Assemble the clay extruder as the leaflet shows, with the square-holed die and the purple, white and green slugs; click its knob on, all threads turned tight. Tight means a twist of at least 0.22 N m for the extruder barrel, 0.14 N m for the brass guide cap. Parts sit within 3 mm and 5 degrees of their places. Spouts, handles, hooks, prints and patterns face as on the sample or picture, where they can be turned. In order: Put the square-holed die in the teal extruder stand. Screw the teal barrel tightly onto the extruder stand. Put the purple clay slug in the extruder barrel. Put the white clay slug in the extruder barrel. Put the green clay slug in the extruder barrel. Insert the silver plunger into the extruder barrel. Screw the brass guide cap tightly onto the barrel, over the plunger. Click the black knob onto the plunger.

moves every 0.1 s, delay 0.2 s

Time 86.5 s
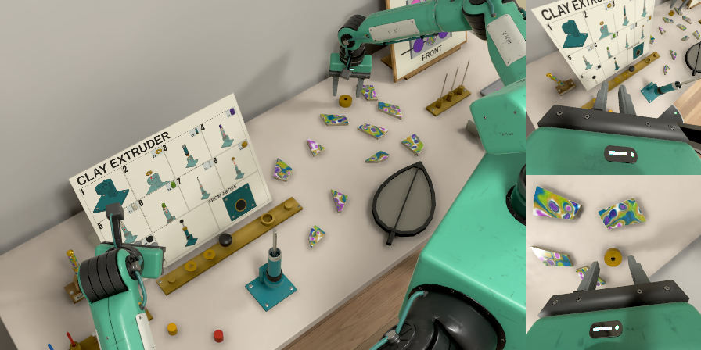C551 R560809576500600500400500510054e623703529 L446749412508571570599500489020e475748294

R500508500e492503498
R500503499
hold
hold
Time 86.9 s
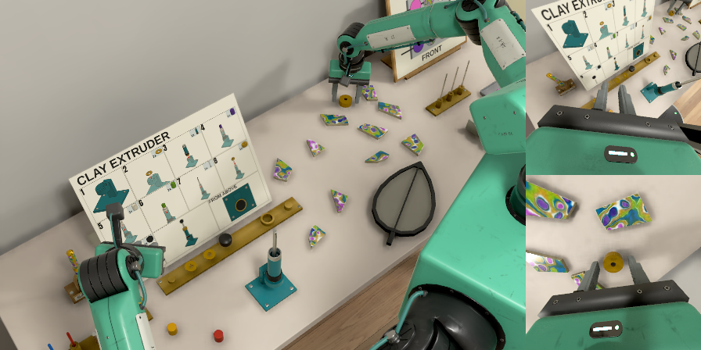C551 R560815576500600500400500510054e620706529 L446749412508571570599500489020e475748294

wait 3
R502499499
hold
hold
R500498499
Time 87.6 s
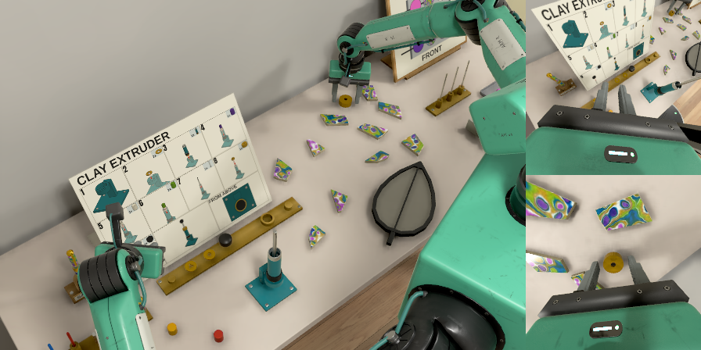C551 R560815576500600500400500510054e620706529 L446749412508571570599500489020e475748294

hold
R500498499500500501476
hold
R501499499
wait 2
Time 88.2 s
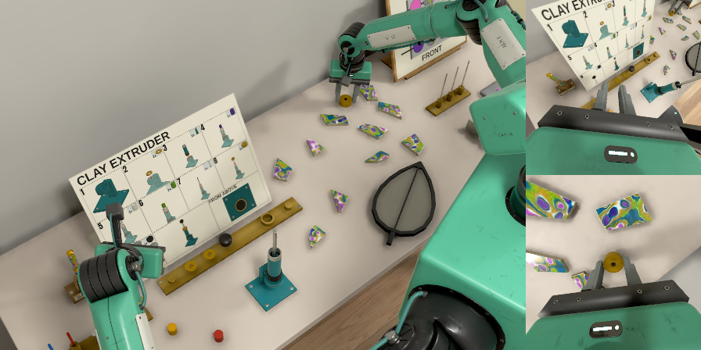C551 R560815576499600500400499510037e621706529 L446749412508571570599500489020e475748294

R500499499501500500492
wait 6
R500500500
hold
hold
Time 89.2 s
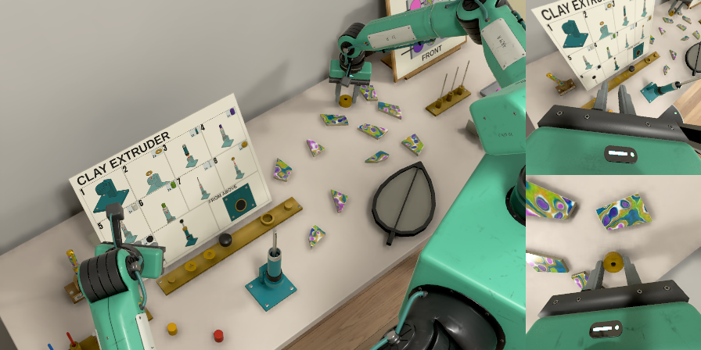C551 R560815576499600501400499510036e621706529 L446749412508571570599500489020e475748294

hold
R500493499
R500485498500499500500
R498473491500494500500
R495464482500489500500
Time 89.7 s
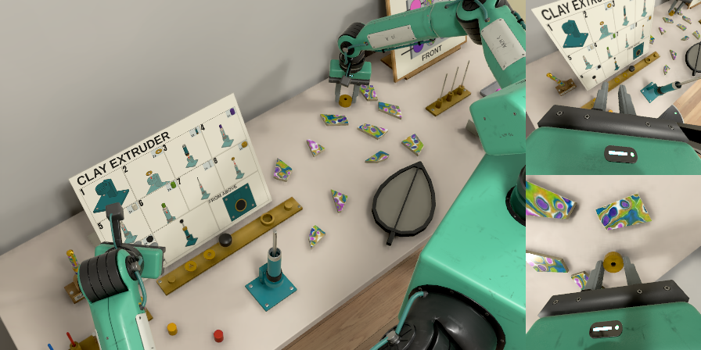C551 R560815576499600501400499510036e621706529 L446749411508571570599500489020e475748294

R490461471500486500500e517486501
R486464462500483499500
R483467458500482499500
R482469456499482500500
